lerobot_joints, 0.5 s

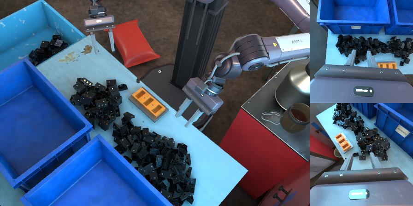R joints 83 75 -115 128 -21 -11 -103, 425 -132 180, 41 56 -72, 77 -63 -6, 52. L joints 25 73 -23 119 -63 -23 -76, 518 296 257, 57 -15 -81, -21 -98 3, 33. Torso joints 769. Base. Camera 950 458 1043, -45 -29 -85, -61 79 6
{"right_j1.pos": 83.2, "right_j2.pos": 75.2, "right_j3.pos": -114.8, "right_j4.pos": 128.2, "right_j5.pos": -20.6, "right_j6.pos": -11.1, "right_j7.pos": -103.2, "right_grip.pos": 47, "left_j1.pos": 24.6, "left_j2.pos": 73.0, "left_j3.pos": -22.9, "left_j4.pos": 119.3, "left_j5.pos": -63.4, "left_j6.pos": -23.2, "left_j7.pos": -75.8, "left_grip.pos": 30, "t1.pos": 769.2, "forward.pos": 0.0, "left.pos": 0.0, "turn_left.pos": 0.0}

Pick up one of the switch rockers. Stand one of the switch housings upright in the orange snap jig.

{"right_j1.pos": 84.1, "right_j2.pos": 62.6, "right_j3.pos": -114.1, "right_j4.pos": 129.2, "right_j5.pos": -30.5, "right_j6.pos": -36.9, "right_j7.pos": -73.2, "right_grip.pos": 47, "left_j1.pos": 8.1, "left_j2.pos": 79.8, "left_j3.pos": -27.1, "left_j4.pos": 117.1, "left_j5.pos": -40.0, "left_j6.pos": -16.7, "left_j7.pos": -96.6, "left_grip.pos": 30, "t1.pos": 769.7, "forward.pos": 0.0, "left.pos": 0.0, "turn_left.pos": 0.0}
